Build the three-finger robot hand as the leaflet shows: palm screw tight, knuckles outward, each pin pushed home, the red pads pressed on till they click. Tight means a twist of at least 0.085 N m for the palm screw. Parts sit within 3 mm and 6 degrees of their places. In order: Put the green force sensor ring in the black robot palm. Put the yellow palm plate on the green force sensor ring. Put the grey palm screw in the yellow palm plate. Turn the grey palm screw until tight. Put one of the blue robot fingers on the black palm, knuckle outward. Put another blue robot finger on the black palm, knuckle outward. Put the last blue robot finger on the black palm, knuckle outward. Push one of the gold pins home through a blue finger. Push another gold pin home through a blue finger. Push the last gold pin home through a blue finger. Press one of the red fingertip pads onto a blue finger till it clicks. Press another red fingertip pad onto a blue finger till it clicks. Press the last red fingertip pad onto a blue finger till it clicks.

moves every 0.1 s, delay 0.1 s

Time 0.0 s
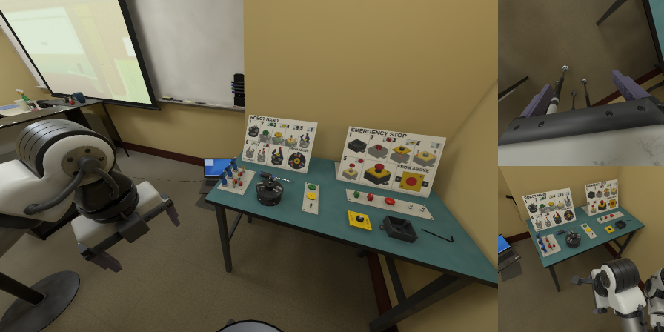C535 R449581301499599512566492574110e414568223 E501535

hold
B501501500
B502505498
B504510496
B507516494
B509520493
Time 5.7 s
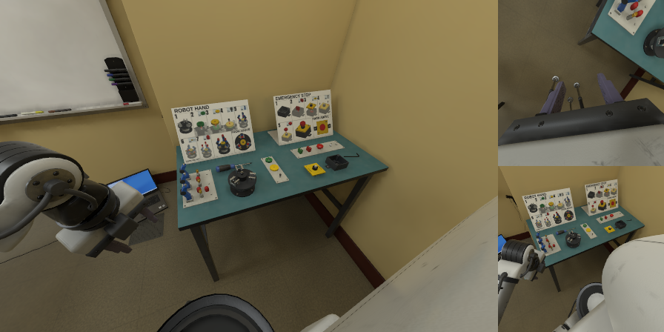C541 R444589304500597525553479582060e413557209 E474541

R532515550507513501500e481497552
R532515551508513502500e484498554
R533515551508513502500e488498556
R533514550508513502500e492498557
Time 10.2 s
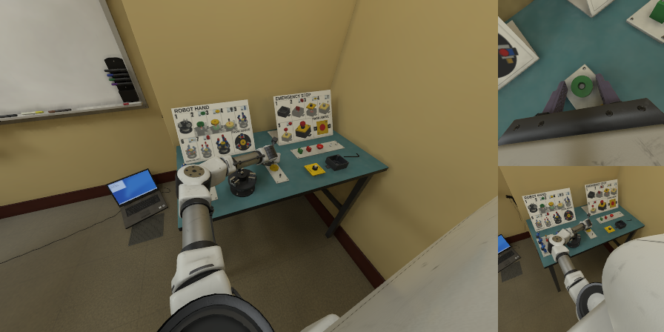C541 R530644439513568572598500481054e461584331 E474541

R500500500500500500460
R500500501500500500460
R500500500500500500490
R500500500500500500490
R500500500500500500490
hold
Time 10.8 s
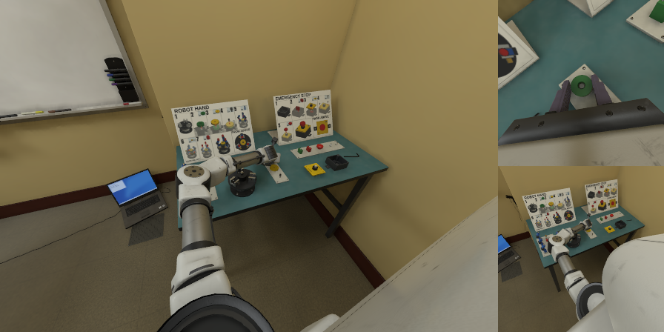C541 R530644439513568572598501481039e461584331 E474541

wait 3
R499496499
R497492496500499500500e494491500
R491485489500496500500
R485480481500494500500
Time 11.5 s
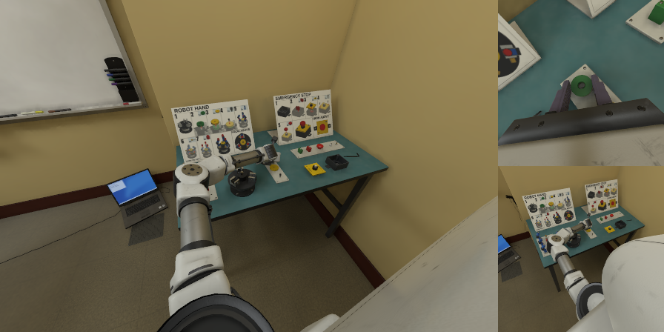C541 R528641436512568573599501484039e459580331 E474541

R478476471500491500500
R472475464500489500500
R468474459500487500500
R467475458499487500500
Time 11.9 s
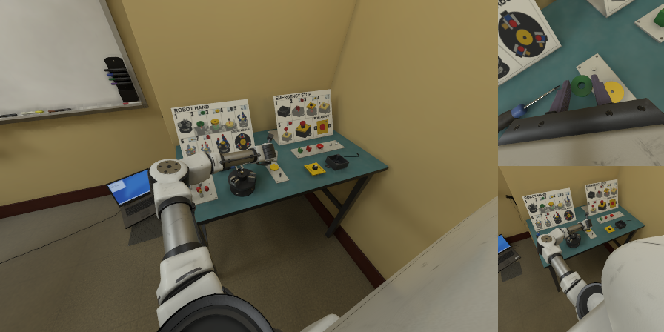C541 R517631422501567574600500498039e446573324 E474541

R468474458499487500500e472477479
R467475457500486500500e476475479
R467475457500486500500e476477477
R468476458500487500500
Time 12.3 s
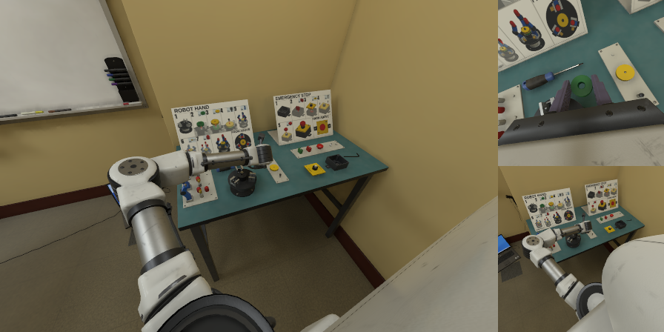C541 R504620404488567573599499517039e435564315 E474541

R471481462499488501500
R476488468499490501500
R484498478499493500500
R490506487500495500500
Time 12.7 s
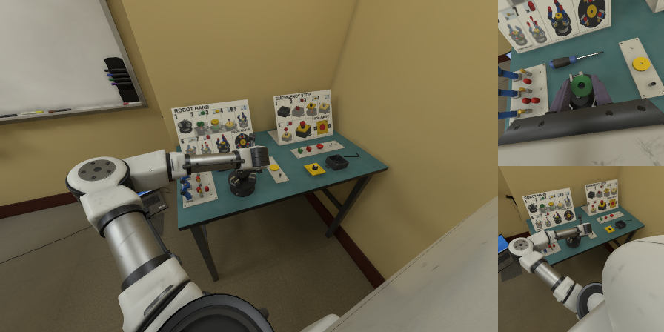C541 R494615391478568570595500530039e428559307 E474541

R495509495
R499508499
R500505500
hold
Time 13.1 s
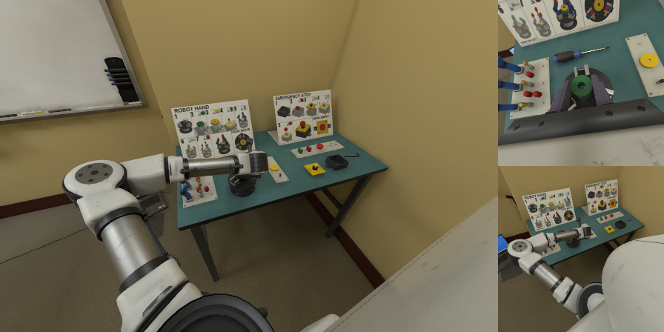C541 R492618389476568570595500533039e428561307 E474541

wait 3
R500500500
R500501500
R500503500
R500505499
R500505499
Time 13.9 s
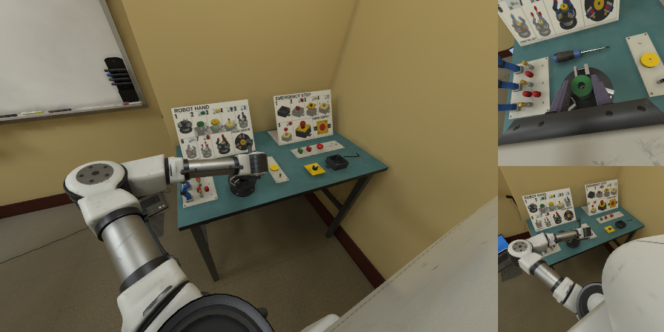C541 R492619390476567570595500533039e428562307 E474541

R500505499
R500505500
R501506500
R501506500
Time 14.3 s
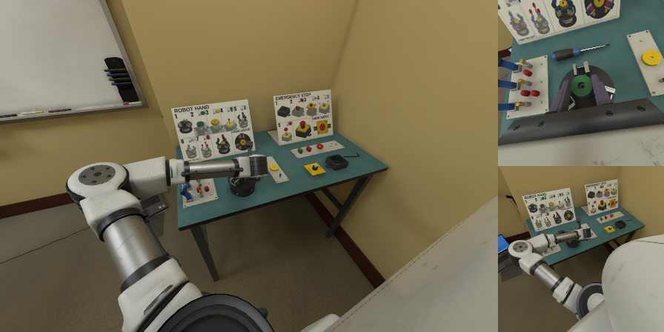C541 R492622389476568570595500533039e428563308 E474541

R500506500
R500505500
R500505500
R500505500
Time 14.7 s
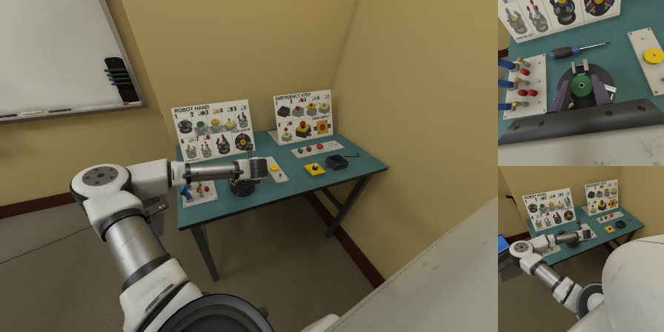C541 R493624389476568570595500533039e428564308 E474541

R500504500
R500503500
hold
R500500500
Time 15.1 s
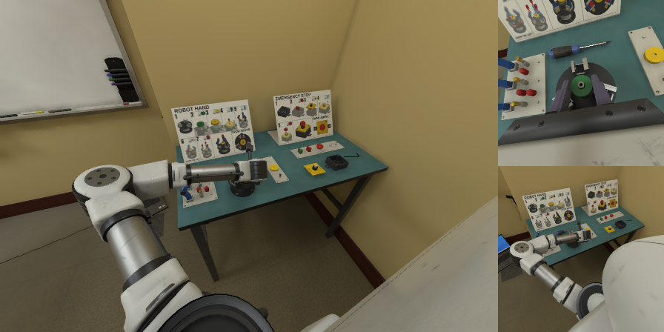C541 R492625389476567570595500533039e428565308 E474541

hold
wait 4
R500500500500500500514
R500500500500500500508
hold
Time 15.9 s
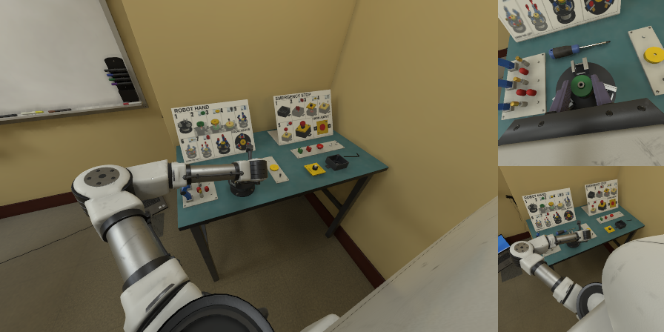C541 R492625389476567570595500533048e428565308 E474541

hold
R500499500
R500495500
R501489500
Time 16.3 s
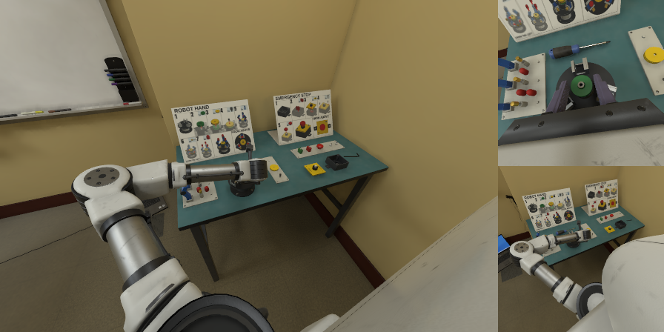C541 R493624389476567570595500533047e428564308 E474541

R504482499500501500500
R510481502500504500500
R520486509500508500500
R530496518500511499500
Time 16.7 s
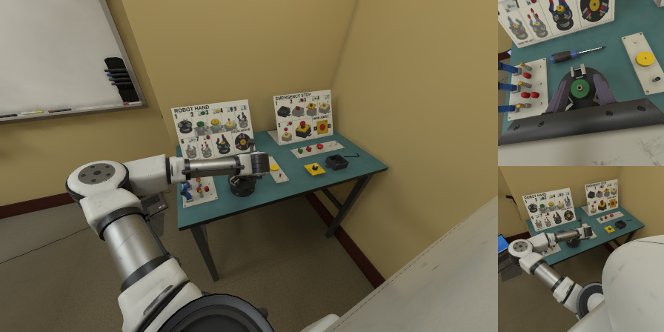C541 R497617391480567571596500527047e429561309 E474541

R539507527499515499500
R544514532499518500521
R547517534500519500500e525511523
R547517533500519500500
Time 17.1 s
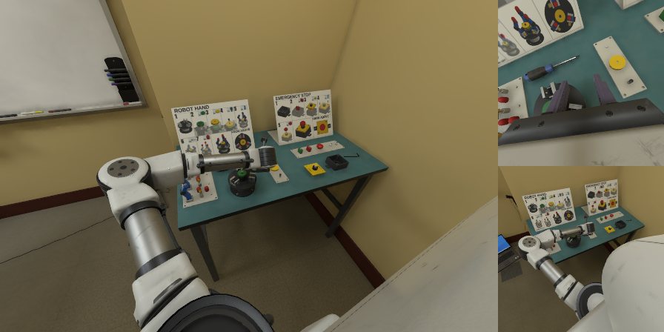C541 R515621403497568573600500504047e438565317 E474541

R546518532500519500500
R541520530500517499500
R532521525500513499500
R522522519500509500500
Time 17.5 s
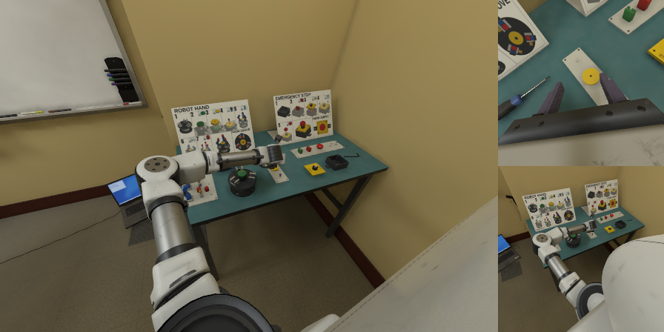C541 R531629415514569571598500481068e448572325 E474541

R512522512500505500500
R505520507
R502515504
R501509502
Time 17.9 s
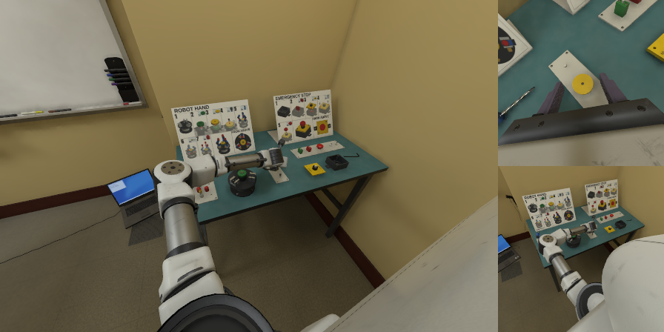C541 R535637419517569571597500476068e452577327 E474541

hold
hold
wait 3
R500504502500500500494
R500508505
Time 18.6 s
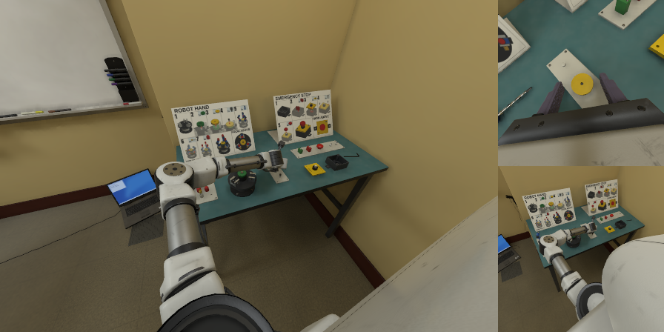C541 R535638419517569571597500476068e452578328 E474541

R501512506
R501513506500500500504
R500510504
R500506502
